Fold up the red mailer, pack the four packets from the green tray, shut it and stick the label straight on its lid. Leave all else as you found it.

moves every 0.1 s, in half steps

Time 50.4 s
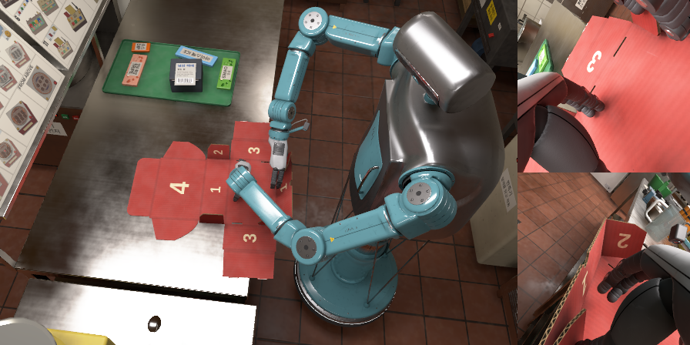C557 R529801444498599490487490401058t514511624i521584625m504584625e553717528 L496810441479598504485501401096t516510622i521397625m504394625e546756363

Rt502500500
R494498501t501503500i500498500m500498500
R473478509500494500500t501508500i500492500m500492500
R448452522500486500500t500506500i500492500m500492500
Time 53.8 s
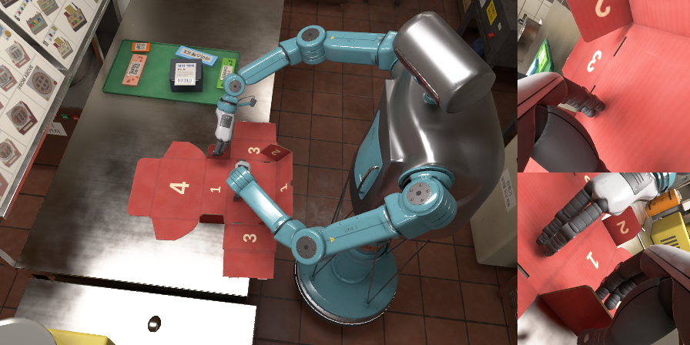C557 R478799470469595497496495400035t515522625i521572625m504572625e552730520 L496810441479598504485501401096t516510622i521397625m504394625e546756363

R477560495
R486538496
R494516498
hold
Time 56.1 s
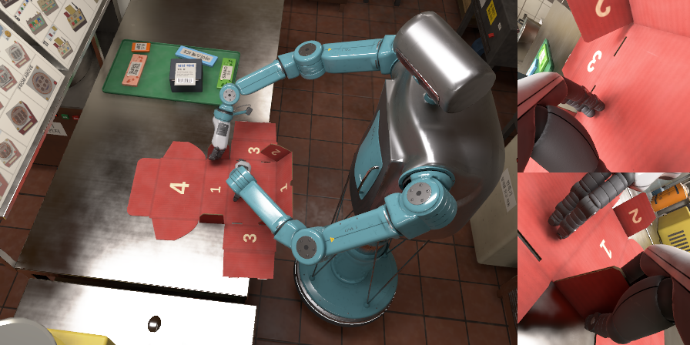C557 R475807469469595497495495400001t515539625i521555626m504555625e551736511 L496810441479598504486501401096t516510622i521397625m504394625e546756363

Rt500499500i500499500m500495500
Rt500502499i500498499m499500500
Rt501515494i499491496m500497498
Rt503528488i498484493m500494496
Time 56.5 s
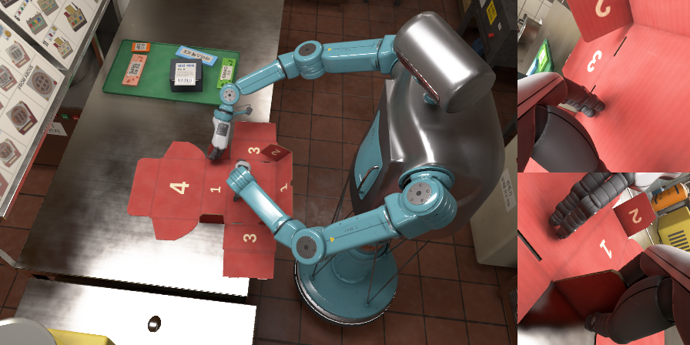C557 R475808469469595497495495400000t515540624i521553625m504554625e551736511 L496810441479598504486501401096t516510622i521397625m504394625e546756363

Rt504533484i498480490m501491495
R503492502500502507500t504530485
R512480500500502522500i500479490m501490495e522480573
R523472501501502532500
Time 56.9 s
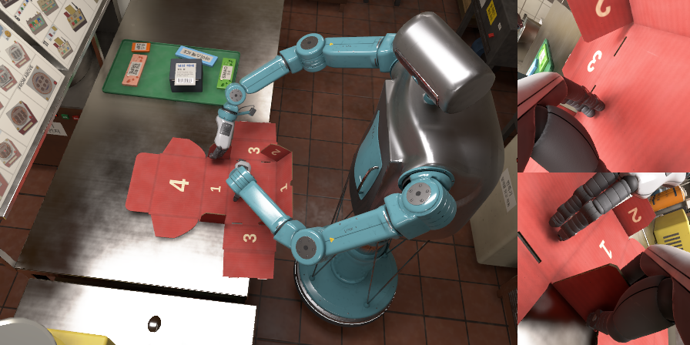C557 R477805469459591498495495400000t515542624i520553625m504554625e553734518 L496810441479598504486501401096t516510622i521397625m504394625e546756363

R531470500501502532500
R534472498502502527500
R538474496501500524500
R531480496499500516500
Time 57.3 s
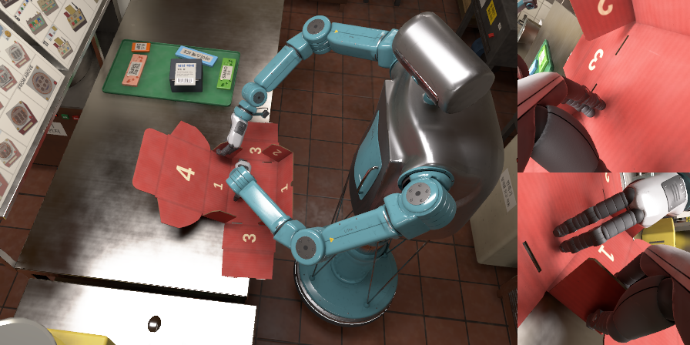C557 R483800469442581500495496400000t515541624i520553625m504554624e558728531 L497810442480598504485501401096t517510622i523397625m504394625e546756363

R518488497
hold
Li498513503
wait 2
Li497513502
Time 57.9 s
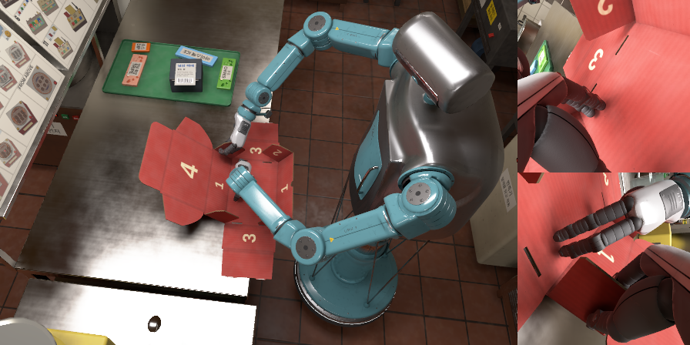C557 R484800469441580499495495400000t515541624i520553625m504553624e559725533 L497810442480598504485501401096t517510622i523397625m504394625e546756363

R501496498499500497500t502520491i500487494m500494497
R501494498498500492500t500505499i500497499m500499500
R501492498499498487500t500499500i500501500m500501500
R501492498498498485500t500499500i499502500m500502500 Li498513503
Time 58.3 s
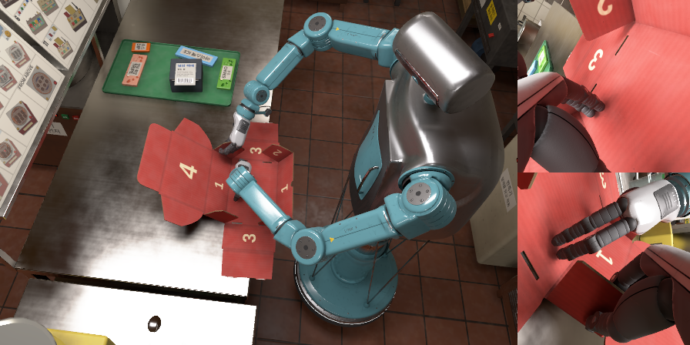C557 R484799469445584498495495400001t514539625i520554626m504555625e559726533 L497810442479598504485501401096t516510622i521398625m504394625e546756363

R501494498499500483500t500499500i499502500m500502500
R500496500501500484500t501499500i500503500m500503500
R497496501500500486500t501494499i500506500m500506500
R497496501498500485500i501506500m500504500
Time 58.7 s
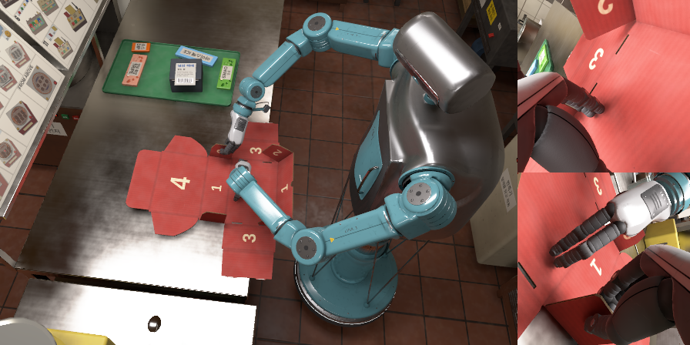C557 R485797468455589498495495400008t515536624i520558625m504559625e558725532 L497810441479598504485501401096t517509623i519400626m504394625e546756363

R499498502499498487500t500495500m500503500 Li501510502
Ri501502500 Li502510502
R497500501499500497500
hold
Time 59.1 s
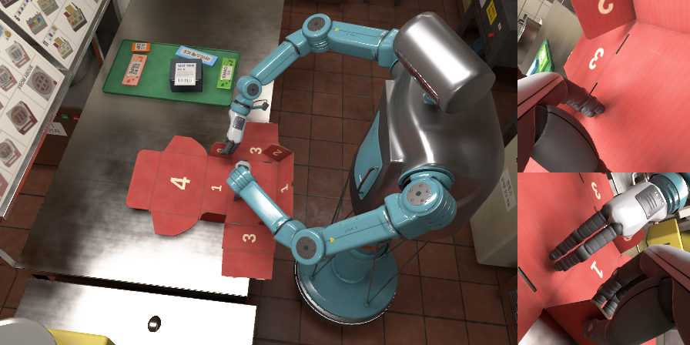C557 R486797469459591497495495400014t515532625i521561625m504561625e557726531 L496810441479598504485501401096t517509623i519400626m504394625e546756363

Li502510502
Li503510502
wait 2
Lt501498500
Li503510502
hold
Rt500505500i500496500m500497501
Rt500506500i500495500m500496501
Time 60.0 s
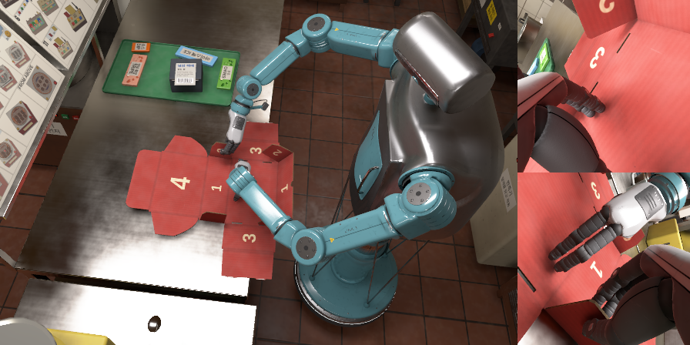C557 R486797468459591497495495400011t515534625i521560626m504560625e557726531 L496810441479598504486501401096t518509622i520400626m504394625e546756363

Rt500506500i500495500m500496500
Rt500506500i500494500m500494500
Rt500505500i500495500m500494500
Rt500506500i500494500m500495500 Lt500498500
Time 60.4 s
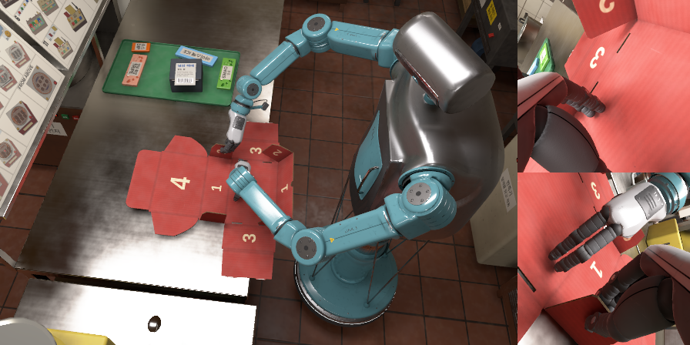C557 R486797468459591497495495400001t515539625i521554626m504554626e557726531 L496810441479598504486501401096t518509622i521400626m504394625e546756363

R504502500t501505498i500497499m500499499
R523502501501504503500t501511496i500494497m500498498e507476519 Li503511502
R544504502500504504500t502517493i499490495m501495497
R556510502496504507500t503517493
